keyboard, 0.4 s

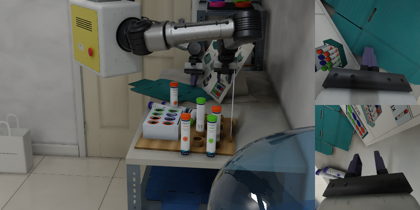R 290 539 1843, 2 93 35, 99 4 -17, 35. L 179 644 2118, -9 93 -36, -93 5 36, 0. Base. Camera 1528, 0 34 94, 100 0 0

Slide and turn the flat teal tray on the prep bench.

R> a48 f21 w66 k9 e5 l8 z13
